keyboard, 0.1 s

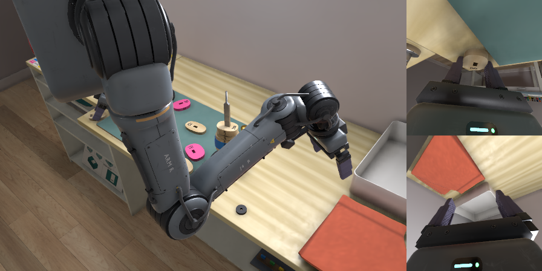R 268 661 647, 32 94 13, -37 0 93, 94. L -518 926 1250, -58 82 -4, 7 0 -100, 50. Base. Camera 948, -5 65 75, 100 7 0

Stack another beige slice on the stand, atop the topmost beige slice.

L> d3 r11 s1 x10
